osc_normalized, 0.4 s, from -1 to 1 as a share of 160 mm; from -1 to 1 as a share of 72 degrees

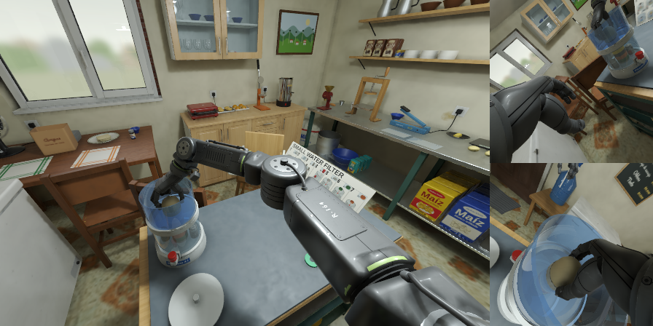R 633 -9 236, 0 0 -100, 10 100 0, 54, tips 13 6 105, 20 73 106, 6 73 106, -8 34 55, -18 33 50. L 460 349 261, 28 -12 -95, -87 39 -31, 40, tips 12 -13 104, 20 -66 105, 5 -65 105, -9 -33 56, -18 -32 50. Base. Head -26 32. Camera 135 -37 666, 76 -37 -53, -44 -90 0

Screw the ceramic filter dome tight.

[-0.010, 0.001, -0.005, -0.001, -0.002, -0.338, -0.30, 0.002, -0.007, 0.000, 0.000, 0.005, 0.000, 0.000, 0.000, 0.001, 0.000, 0.000, 0.000, 0.000, 0.000, 0.000, 0.000, 0.000, 0.000, 0.000, 0.000, 0.000, 0.01, 0.000, 0.000, 0.000, 0.000, 0.000, 0.000, 0.000, 0.000, 0.000, 0.000, 0.000, 0.000, 0.000, 0.000, 0.000, 0.000, 0.000, 0.000, 0.000, 0.000]
